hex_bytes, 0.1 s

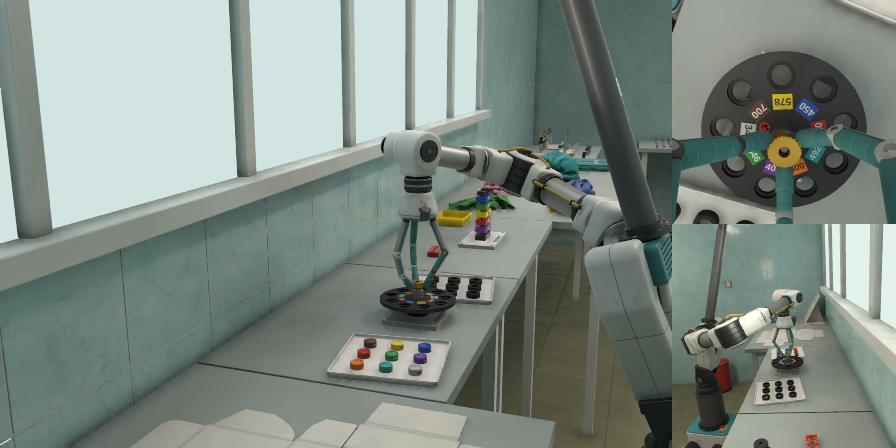R 169 460 1511, 0 100 0, -90 0 43, 22, tips 0 -17 198, 16 9 199, -14 9 199. Base. Camera 1361, 0 21 98, 100 2 0

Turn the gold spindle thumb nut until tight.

800800800801801A86F5C800800800800800800800800800800800800
